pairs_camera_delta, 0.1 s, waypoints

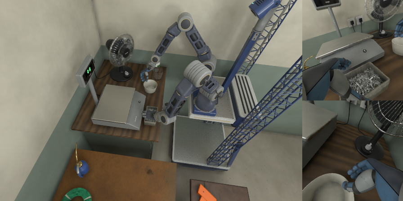R -54 -170 1387, 3 91 41, -86 -18 48, 20, tips 13 21 105, 18 54 105, 3 54 105, -10 58 102. L 2 93 1172, 3 10 100, 99 13 -4, 81, tips 13 16 100, 18 -96 99, 3 -98 100, -11 -98 97. Camera 1946, 5 -62 -78

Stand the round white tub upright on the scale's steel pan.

R: position x=+0 y=+18 z=+8 grip=-5 thumb thumb_x=+0 thumb_y=+4 thumb_z=+0 index index_x=+0 index_y=-1 index_z=+0 middle middle_x=+0 middle_y=-1 middle_z=+0 ring ring_x=+0 ring_y=-5 ring_z=+0 | L: position x=+0 y=+11 z=+18 rotation rx=-0.5 ry=+0.0 rz=+0.6 thumb thumb_x=+0 thumb_y=-18 thumb_z=+5 index index_x=+0 index_y=+9 index_z=+3 middle middle_x=+0 middle_y=+6 middle_z=+2 ring ring_x=+0 ring_y=+0 ring_z=+0
